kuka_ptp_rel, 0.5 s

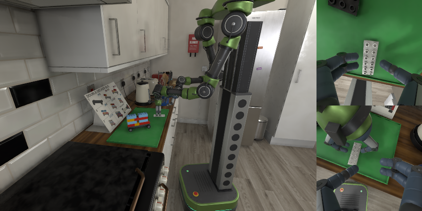R joints -6 -32 121 40 -61 57, 393 -139 1005, 67 -3 -74, 16 -97 18, 43, tips 0 -31 130, 12 30 131, -12 29 131. L joints -32 11 78 37 -72 111, 458 -88 935, 0 0 -100, -8 -100 0, 43, tips 0 30 129, 12 -30 130, -12 -29 131. Torso joints 823. Base. Camera 557 1092 1460, -8 -93 -35, -100 9 0

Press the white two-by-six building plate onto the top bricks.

R: GRIP(43.8)
L: PTP_REL {A1 -0.03, A2 0.14, A3 -1.01, A4 0.19, A5 0.72, A6 -0.54}
L: GRIP(31.3)
L: SET_thumb({thumb_x 0.0, thumb_y -7.8, thumb_z -0.1})
L: SET_index({index_x 0.0, index_y 8.2, index_z 0.1})
L: SET_middle({middle_x 0.0, middle_y 7.9, middle_z -0.1})
